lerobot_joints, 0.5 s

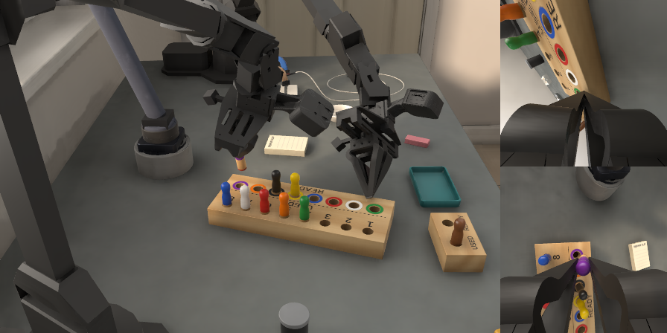R joints 64 0 118 24 52 62, 161 -109 101, -19 33 -92, 21 93 29, 12. L joints 56 43 77 71 27 -30, 356 -116 42, 4 -82 -57, 50 51 -70, 0. Camera 294 -779 494, -15 84 -53, 99 14 -5
{"right_j1.pos": 64.4, "right_j2.pos": 0.0, "right_j3.pos": 117.7, "right_j4.pos": 23.7, "right_j5.pos": 51.8, "right_j6.pos": 61.8, "right_grip.pos": 19, "left_j1.pos": 55.6, "left_j2.pos": 42.8, "left_j3.pos": 77.1, "left_j4.pos": 71.0, "left_j5.pos": 26.9, "left_j6.pos": -30.0, "left_grip.pos": 0}

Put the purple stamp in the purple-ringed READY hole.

{"right_j1.pos": 65.4, "right_j2.pos": 1.9, "right_j3.pos": 120.1, "right_j4.pos": 25.2, "right_j5.pos": 47.6, "right_j6.pos": 59.8, "right_grip.pos": 4, "left_j1.pos": 55.6, "left_j2.pos": 42.8, "left_j3.pos": 77.1, "left_j4.pos": 71.0, "left_j5.pos": 26.9, "left_j6.pos": -30.0, "left_grip.pos": 0}
